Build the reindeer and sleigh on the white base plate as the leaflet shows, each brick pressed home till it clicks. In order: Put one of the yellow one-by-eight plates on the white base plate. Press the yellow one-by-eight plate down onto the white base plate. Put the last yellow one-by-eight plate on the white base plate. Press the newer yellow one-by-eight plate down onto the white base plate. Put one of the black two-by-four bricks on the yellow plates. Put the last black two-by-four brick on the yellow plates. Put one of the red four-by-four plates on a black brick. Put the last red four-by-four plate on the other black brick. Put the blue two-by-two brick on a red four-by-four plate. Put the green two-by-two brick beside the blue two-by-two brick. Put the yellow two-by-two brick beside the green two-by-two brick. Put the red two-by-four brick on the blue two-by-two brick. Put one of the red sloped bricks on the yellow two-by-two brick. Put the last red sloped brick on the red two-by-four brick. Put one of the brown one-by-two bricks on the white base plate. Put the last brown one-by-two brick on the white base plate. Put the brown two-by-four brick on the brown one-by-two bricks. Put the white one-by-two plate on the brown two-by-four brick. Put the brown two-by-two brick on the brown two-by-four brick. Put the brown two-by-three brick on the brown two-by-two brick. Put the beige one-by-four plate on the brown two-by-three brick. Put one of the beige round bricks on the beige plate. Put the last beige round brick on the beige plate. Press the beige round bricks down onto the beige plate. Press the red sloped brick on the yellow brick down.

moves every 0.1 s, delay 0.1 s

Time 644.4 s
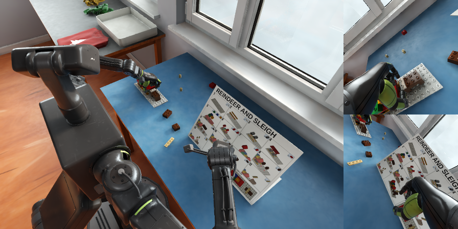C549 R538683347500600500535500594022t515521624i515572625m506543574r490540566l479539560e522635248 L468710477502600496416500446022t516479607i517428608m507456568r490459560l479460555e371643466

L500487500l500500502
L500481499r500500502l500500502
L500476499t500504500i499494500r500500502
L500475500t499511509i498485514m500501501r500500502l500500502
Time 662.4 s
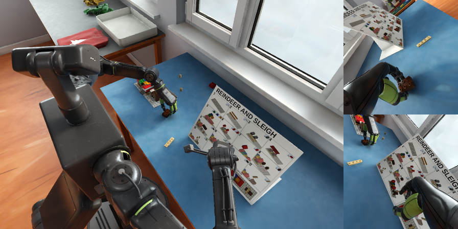C549 R538683347500600500535500594022t515521624i515572625m506543574r490540566l479539560e522635248 L491714439500600500418500558028t515477624i524435626m507434625r490460565l478461559e399658469

L499484500r500500497l501499497
L499485500t503474492m500511495r500500497
L499490500i498514496r500500497l500500498
Lr500500497l500500498
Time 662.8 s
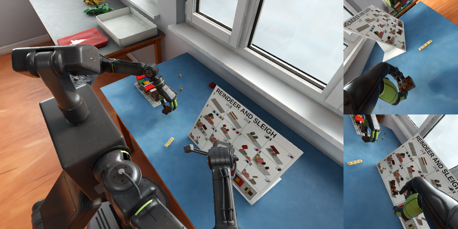C549 R538683347500600500535500594022t515521624i515572625m506543574r490540566l479539560e522635248 L491707440500600500418500558026t514476624i523435625m506434625r490460561l479460555e399656470

hold
Lm499511496r500499497l500499498
L499498500
L497493503500497500500
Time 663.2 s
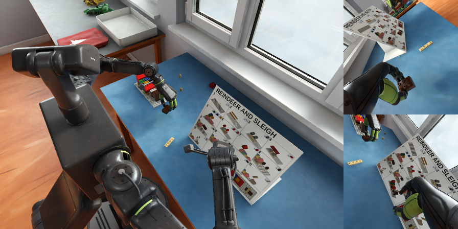C549 R538683347500600500535500594022t515521624i515572625m506543574r490540566l479539560e522635248 L491706440500600500418500558026t514476624i523435626m506434625r490459557l479460553e399656470

L495488508500493500500r499499499l500499499
L493488511500489500500
L492490513499485500500
L491492514499483500500
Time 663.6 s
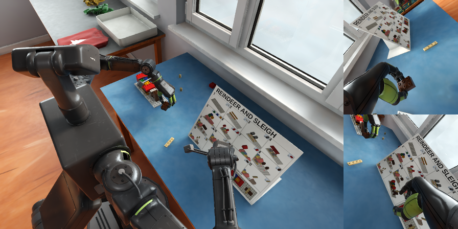C549 R538683347500600500535500594022t515521624i515572625m506543574r490540566l479539560e522635248 L489702443500600500412500547026t514476624i523435626m506434625r490458556l478458551e395653470

L491493513500483500500
L492494512500483500500
L492495512500483500500
L492495512500483500500
